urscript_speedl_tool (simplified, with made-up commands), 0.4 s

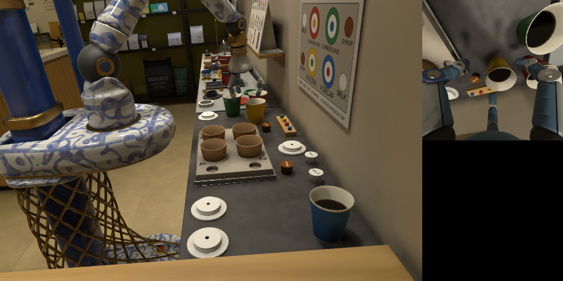R 95 324 1074, 7 100 3, 71 -7 70, 91, tips 0 -53 146, 46 26 147, -46 27 147. Base. Camera 453, -4 43 90, 100 9 0

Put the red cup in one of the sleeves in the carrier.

speedl(in_tool([0.054, 0.223, 0.014, -0.05, -0.01, -0.22]), a=5)
rq_move(91)
set_thumb([0.000, 0.000, 0.000])
set_index([0.000, 0.000, 0.000])
set_middle([0.000, 0.000, 0.000])
set_base([0.000, 0.000, 0.000])
